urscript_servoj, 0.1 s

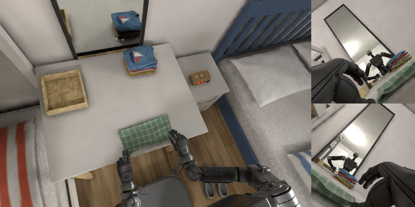R joints 5 36 -67 114 -80 -66 106, 415 -83 837, 83 10 -55, 56 -5 83, 36, tips 13 15 104, 20 63 105, 5 63 106, -9 34 55, -18 33 50. L joints 8 55 -74 119 -81 -67 117, 396 158 836, 82 -14 -55, -55 5 -83, 35, tips 12 -16 105, 20 -63 106, 5 -63 105, -8 -34 55, -18 -33 50. Torso joints 722. Base. Camera 284 198 1748, 32 -27 -91, -35 -93 15
servoj([0.0810, 0.6319, -1.1749, 1.9924, -1.3902, -1.1589, 1.8474]) # right
rq_move(142) # right
set_thumb([0.013, 0.015, 0.104]) # right
set_index([0.020, 0.063, 0.105]) # right
set_middle([0.005, 0.063, 0.106]) # right
set_ring([-0.009, 0.034, 0.055]) # right
set_little([-0.018, 0.033, 0.050]) # right
servoj([0.1361, 0.9518, -1.2880, 2.0789, -1.4212, -1.1620, 2.0483]) # left
rq_move(145) # left
set_thumb([0.012, -0.016, 0.105]) # left
set_index([0.020, -0.063, 0.106]) # left
set_middle([0.005, -0.063, 0.105]) # left
set_ring([-0.008, -0.034, 0.055]) # left
set_little([-0.018, -0.033, 0.050]) # left
set_torso([0.722])
set_base([0.000, 0.000, 0.0000])

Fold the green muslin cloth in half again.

servoj([0.0632, 0.6515, -1.1796, 2.0085, -1.4059, -1.1689, 1.8576]) # right
rq_move(143) # right
set_middle([0.005, 0.063, 0.105]) # right
set_ring([-0.009, 0.034, 0.056]) # right
set_little([-0.017, 0.033, 0.050]) # right
servoj([0.1331, 0.9650, -1.2856, 2.0969, -1.4090, -1.1601, 2.0368]) # left
rq_move(146) # left
set_thumb([0.013, -0.015, 0.105]) # left
set_index([0.020, -0.064, 0.105]) # left
set_middle([0.006, -0.063, 0.106]) # left
set_little([-0.017, -0.033, 0.050]) # left
set_base([0.000, 0.000, 0.0001])
